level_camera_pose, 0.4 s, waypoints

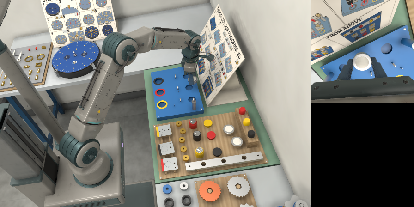R 41 958 961, 0 100 0, -28 0 -96, 45. Base. Camera 1037, -11 75 65, 99 14 0
R510739490500600500472500404045 B500500500

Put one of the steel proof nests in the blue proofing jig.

R504745509500600501467500406035
